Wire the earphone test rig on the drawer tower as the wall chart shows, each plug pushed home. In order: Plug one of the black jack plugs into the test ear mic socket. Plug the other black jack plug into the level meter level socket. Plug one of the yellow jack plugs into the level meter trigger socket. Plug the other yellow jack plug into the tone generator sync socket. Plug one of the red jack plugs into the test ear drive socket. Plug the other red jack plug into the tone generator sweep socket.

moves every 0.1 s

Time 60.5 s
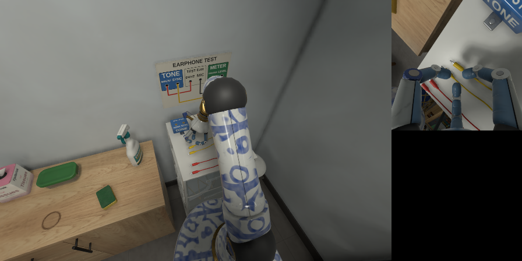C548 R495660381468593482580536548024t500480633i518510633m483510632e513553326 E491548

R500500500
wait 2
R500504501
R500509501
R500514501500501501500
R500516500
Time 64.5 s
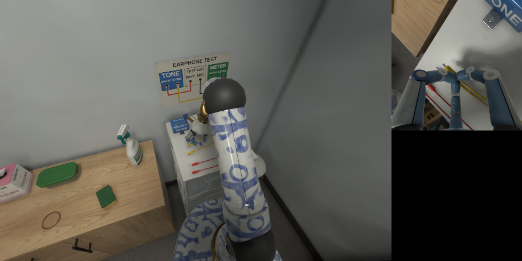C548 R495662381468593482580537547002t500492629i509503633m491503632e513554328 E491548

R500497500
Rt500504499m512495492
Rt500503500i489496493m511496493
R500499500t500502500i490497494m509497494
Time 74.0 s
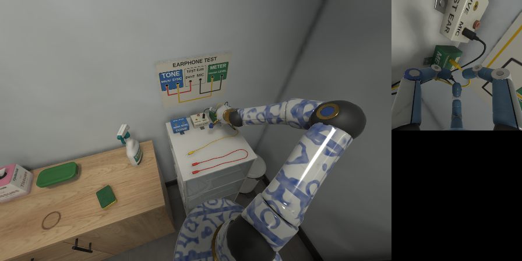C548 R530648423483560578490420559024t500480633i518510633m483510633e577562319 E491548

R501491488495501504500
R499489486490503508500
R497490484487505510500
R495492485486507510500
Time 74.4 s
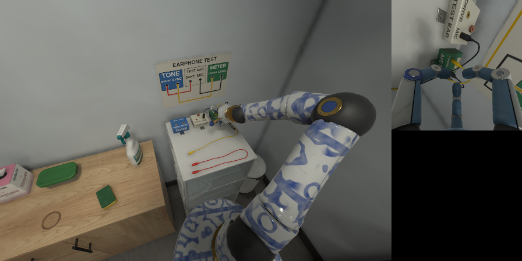C548 R530645417480565573498425566024t500480633i518510633m483510633e569552314 E491548

R494494485486507510500
R492492486486507510500
R490492485486507509500
R488493485486508509500
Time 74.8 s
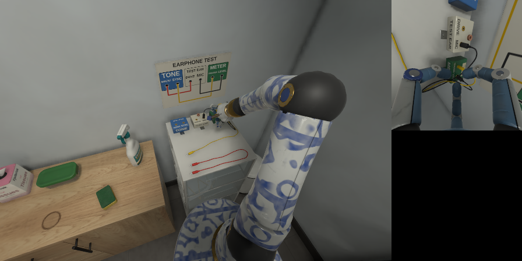C548 R526642410476576560517443580024t500480633i518510633m483510633e545541311 E491548

R488498483485509508500
R487501482484509507500
R485503481484509507500
R484504481485509507500
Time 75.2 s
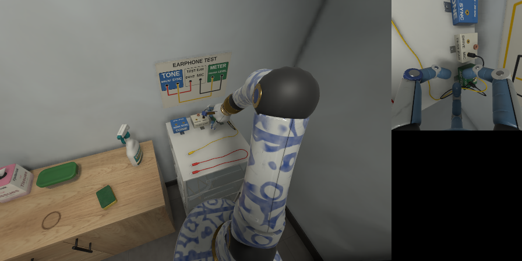C548 R521641403473584547532461587024t500480633i518510633m483510633e533538309 E491548

R484505481485509506500
R483506480484509505500
R482508479484509505500
R482509479485510505500
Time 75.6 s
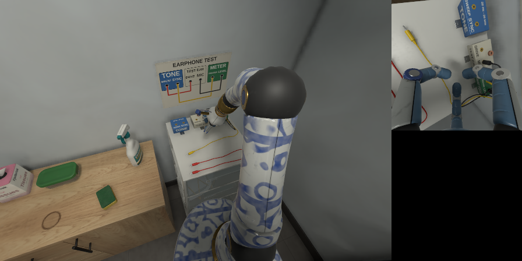C548 R513644393471591530547487587024t500480633i518510633m483510633e528538309 E491548

R482510478485510504500
R482510478484510503500
R482512479484510503500
R483513480484510502500
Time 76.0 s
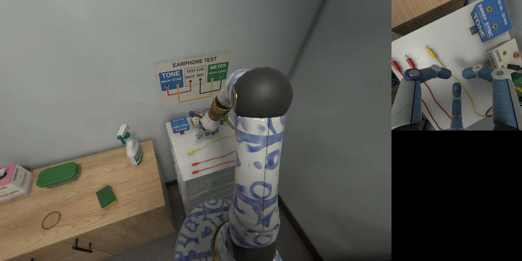C548 R505649384469594514560508579024t500480633i518510633m483510633e524539311 E491548

R485513481484510502500
R485513482484510501500
R486513484484510501500
R488513487485510500500
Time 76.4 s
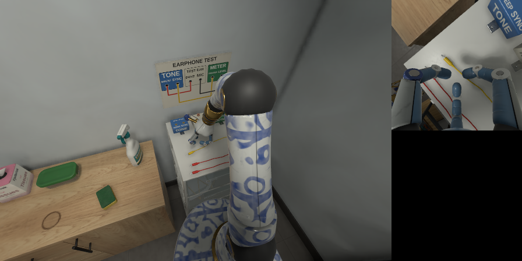C548 R499654376468595497571526566024t500480633i518510633m483510633e520543315 E491548

R491512490486509499500e488512513
R493511493488508499500e489512513
R495508496490506499500
R498505498493504500500
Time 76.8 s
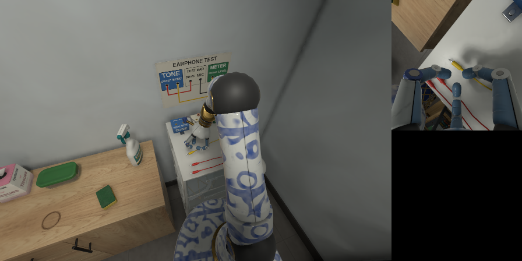C548 R496659372468593484578535551024t500480633i518510633m483510633e516547320 E491548

R499503499497502500500
hold
hold
hold
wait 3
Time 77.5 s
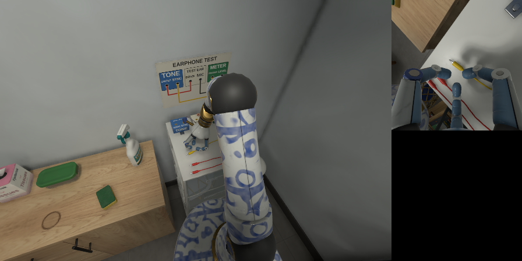C548 R495659372468593482579537549024t500480633i518510633m483510633e516548321 E491548

R499504501500501500500
R499509501
R499513501500502500500
R499515500500502500500
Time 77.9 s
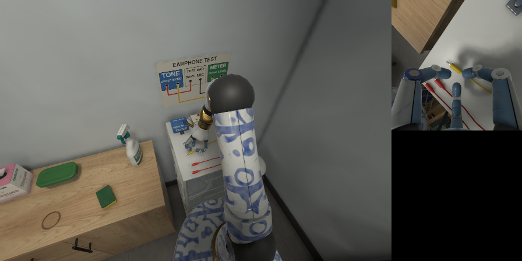C548 R495664372468593482580537547024t500480633i518510633m483510633e515549323 E491548

R499516500
R499515500
R500511500
R500508499
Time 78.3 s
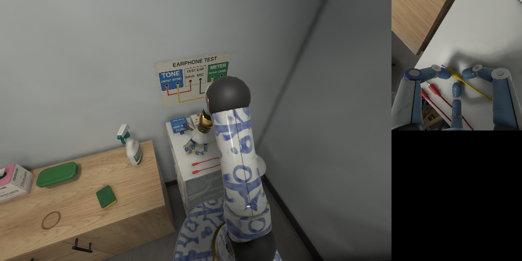C548 R495669372468593482580537547024t500480633i518510633m483510633e515552326 E491548

R500504500
hold
Rt500502500i497499500m502499500
Rt500504500i495498500m504498500
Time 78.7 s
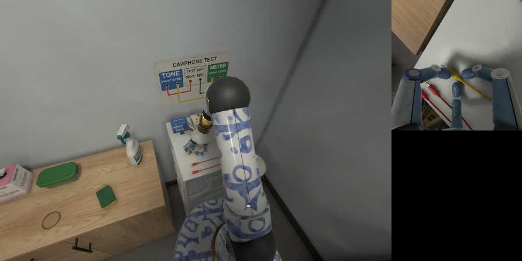C547 R494670372467593482580537547022t500480632i516509633m484509632e515552327 E491548

hold
Ri496498500m504498501
Rt500503501i496497500m504498500
Ri496497500m504498500
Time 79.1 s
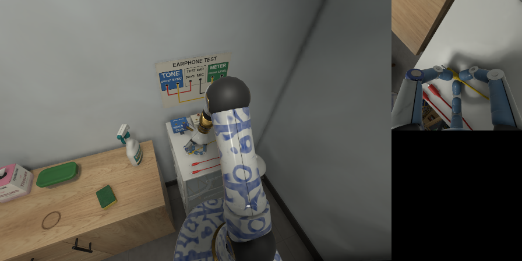C547 R494669372467593482580537547014t500484631i512507633m488507633e515552327 E491548

Rt500502502m504498500
Rt500503502i498499500
Rm500499500
Rt500503502
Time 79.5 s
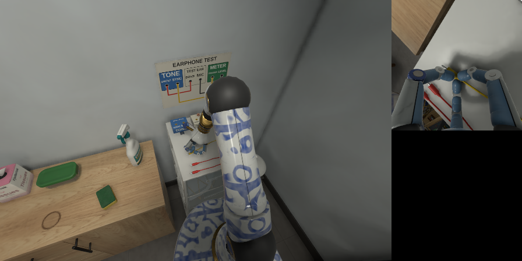C547 R494669372467593483580537547008t500486631i510505633m490506633e515552327 E491548

Rt500503501m500500499
Rt500498501m501500499
Rt500499500i496498497m504498497
Rt500500501i494497496m506497496
Rt500501501
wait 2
R500501500t500503500i492496495m508496495
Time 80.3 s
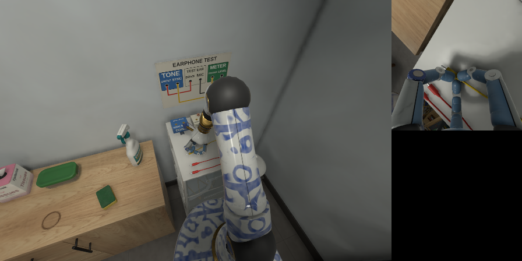C547 R495669372467593483580537547007t500487630i509505633m490505633e515552327 E491548

R500498500i491496494m509495494
R500495500t500503499i491495493
R500492499t500503499i490495492m510495492
R500490499
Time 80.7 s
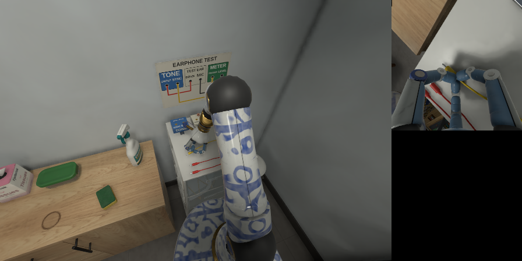C548 R495667372468593483580537547002t500491628i509502632m491503632e515551326 E491548

R500488500i489496492m511496492
R500487500t500503500i488496492
R500487500
R500492500m512496492
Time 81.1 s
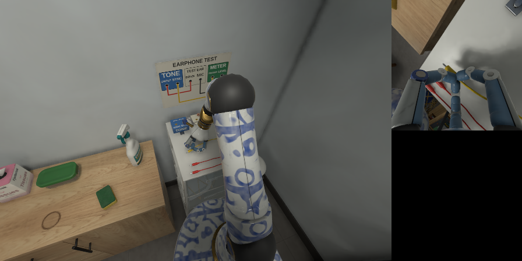C548 R495662372468593483580537547002t500492629i508502633m491503632e515549323 E491548

Rt500503499
Rt500501500i491497494m509497494
Ri490497494
R500498500
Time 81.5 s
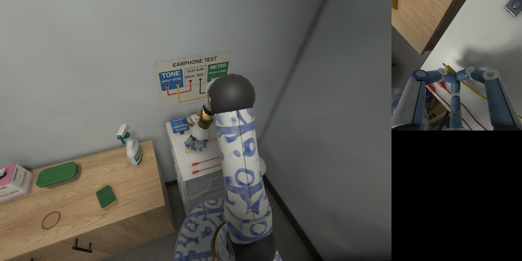C548 R495662372468593483580537547002t500492629i508502633m491503633e516549323 E491548

R500494501
R499489502502499500500t500502500m510497494
R498483504508496499500i490497493
R497478505513492499500
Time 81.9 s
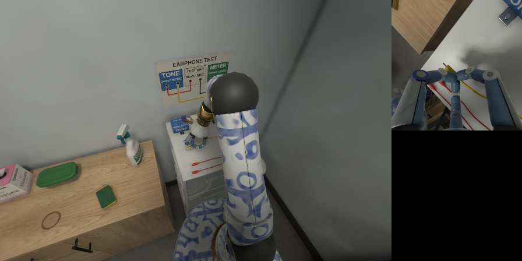C548 R494656373469594488579532553001t500492630i508502633m491503633e516546319 E491548

R497476507516491498500t500503499i489496492m511496493
R497478509517491497500
R496482510516490496500
R495484512516490496500m511496492
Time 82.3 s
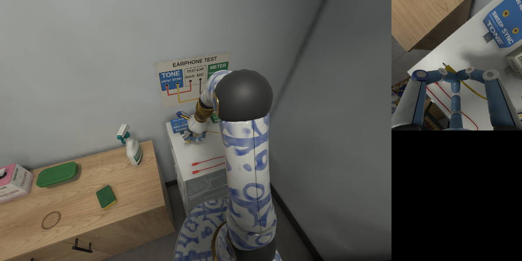C547 R493648378473596507571515569001t500492630i509502634m491503633e517540310 E491548

R494486513516490495500i488496492
R494487513516491495500
R494489514516491494500
R494491516516491493500
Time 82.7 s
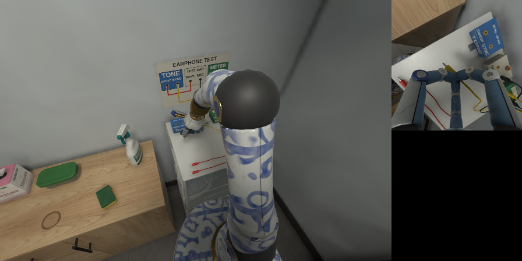C548 R490643384479594526561492579001t500492630i508502634m491503633e517537303 E491548

R493493517516491492500
R494496517515491492500t500504498i487495491m512495491
R494497517515491492500i487495490m513495491
R493498518515491491500
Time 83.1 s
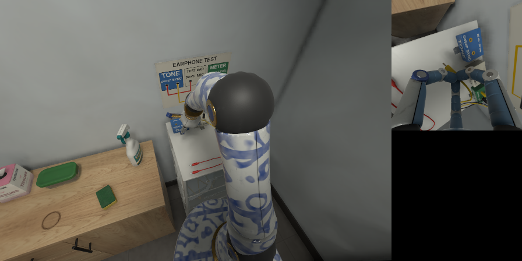C548 R488641392485589543548468582001t500492630i508502634m491503634e514537302 E491548

R493500518515492490500t500505497i486494489m514494489
R493501518515492489500
R493502519514493489500
R493503519514493489500
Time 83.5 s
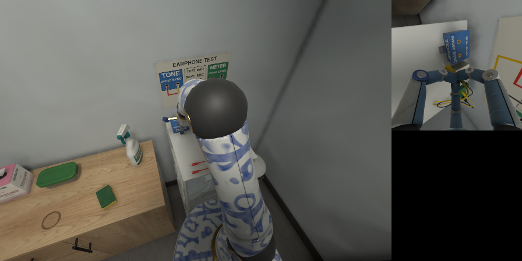C548 R485641401492580559532446578001t500492630i508502634m491502634e505539302 E491548

R493505519514493488500
R493506519514494487500
R493506519514494487500
R493506518513495487500
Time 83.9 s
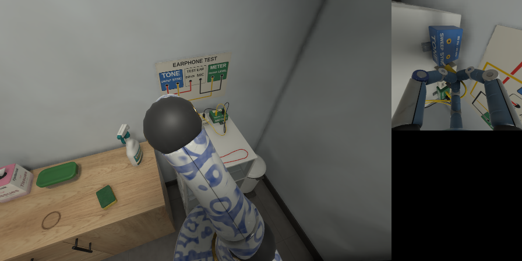C548 R482643409499568573513428568001t500492630i508502634m491502634e488547301 E491548

R495506516509497491500
R496506514505499495500
R498505511
R498503507
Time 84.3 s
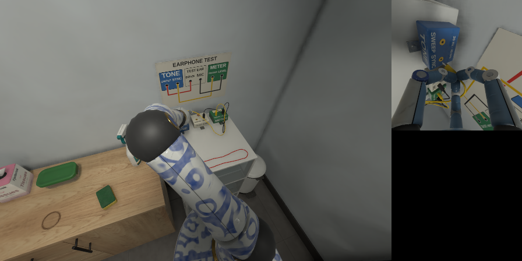C548 R480645414502564577507423563001t500492630i508502634m491502634e478555302 E491548

R499501504
hold
hold
hold
R500500500500499500500
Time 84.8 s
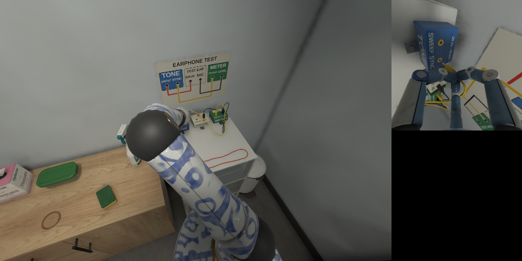C548 R480645415502563577507423563001t500492630i508502634m491502634e478555302 E491548

hold
hold
hold
R500505499502499498500
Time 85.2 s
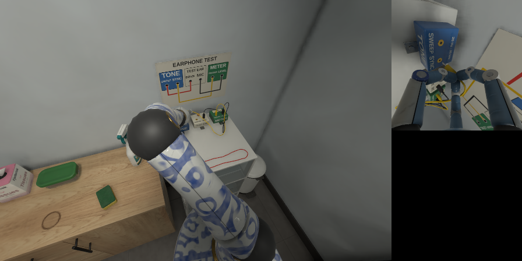C548 R480645415501563577506423563001t500492630i508502634m491502634e479555303 E491548

R501508499504498497500
R501508501503498498500
R503506503502499499500
R504505504
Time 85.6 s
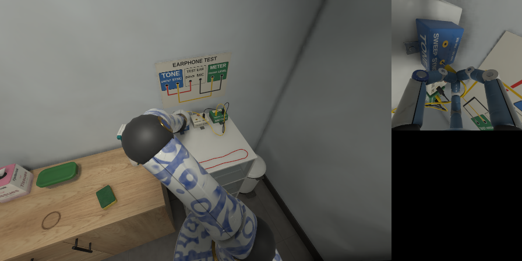C548 R480649416502560580503420560001t500492630i508502634m491502634e475559303 E491548

R502505503
R501504502
R501503501
R500502500m514495490
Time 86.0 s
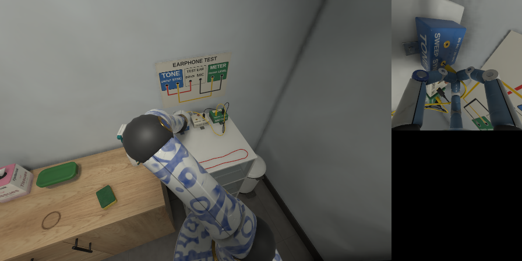C548 R481650417501560580503420560001t500492630i508502634m491502634e474560304 E491548

R500502500
R500502500
hold
hold
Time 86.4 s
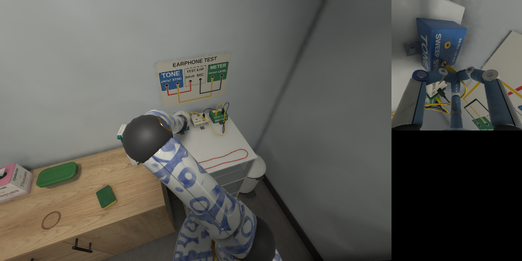C547 R481651417501560580503420560001t500492630i508503634m491503634e474560305 E491548

hold
R500503499t500506497i484493488m515493488
R499505499t500507495i483492486m517493486
R499506499
R500508499m517492486
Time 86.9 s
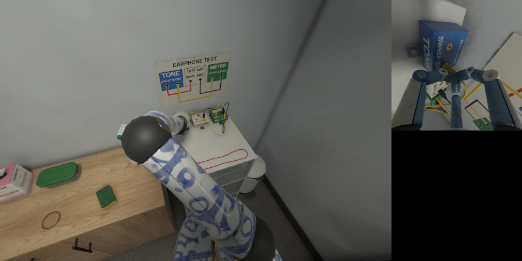C547 R481652416501560580503420560000t500493630i508503634m492503634e473561305 E491548

R500509500
R500511500
R501510500t500507496
R501512500i482491486
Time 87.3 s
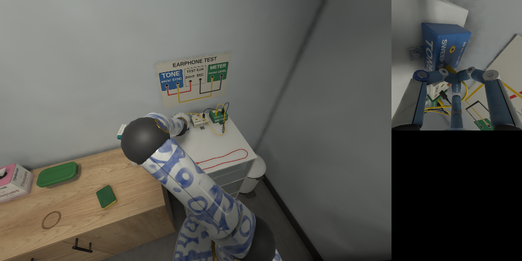C547 R480653416501559581503419559000t500494630i508504634m492504634e472563306 E491548

R501512501
hold
R501507502
R501503502
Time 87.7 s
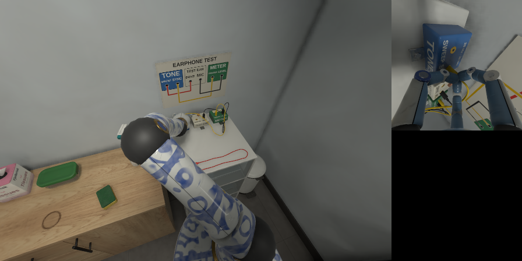C547 R480654416501559580503420559000t500495630i509505634m492505634e472563306 E491548

R501499502i482489485
R501496501
hold
hold
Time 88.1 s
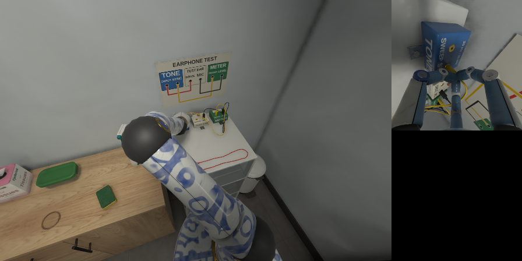C548 R481653416501560580502420560000t500493630i508503634m492503634e473561305 E491548

Rt500506496i484493487m516493488
Rt500507495i482492486m517492486
Ri482492485
Rt500503497i488495489m511496489
R500499500t500494500i500502495m500502495
Rt500488503i508507498m492507498
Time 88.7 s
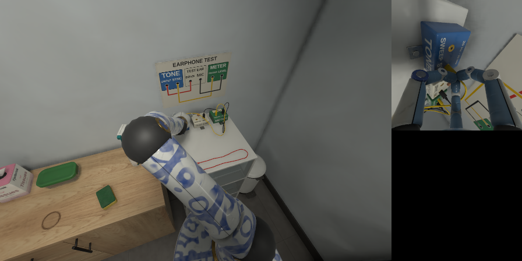C548 R481653416501560580502420560003t500490630i509503632m491503632e473561305 E491548

Rt500488503i509509499m491508500
Rt500491502i509507501m491507501
Rt500497500i504503501m496503501
hold
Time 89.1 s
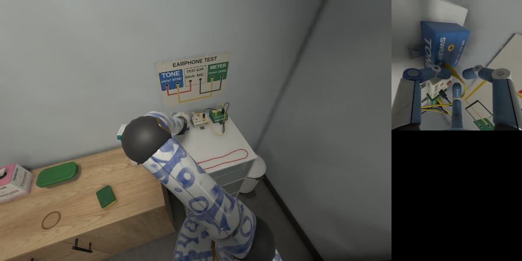C548 R481652416501560580503420560024t500480632i517510632m483510632e473561305 E491548

R500500499
R500497495
R500494490
R500492485
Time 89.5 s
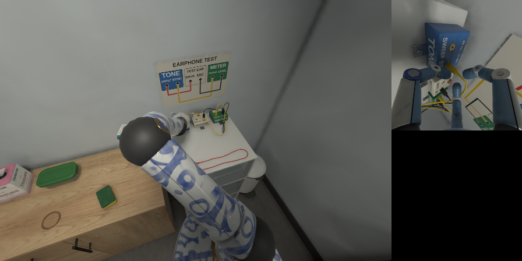C548 R481651413501560580503420560025t500480632i518510633m482510633e473560303 E491548

R500491484
R500492485
R500493487
R500496492
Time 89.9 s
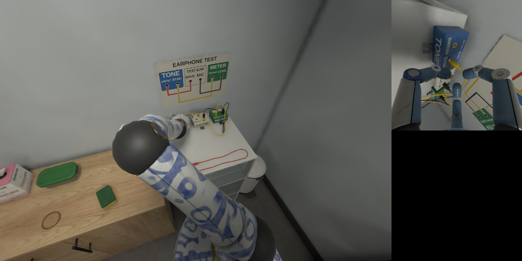C548 R481648407501560580502420560025t500480632i518510633m482510633e474556297 E491548

hold
hold
hold
R500497496
R500494492499500501500
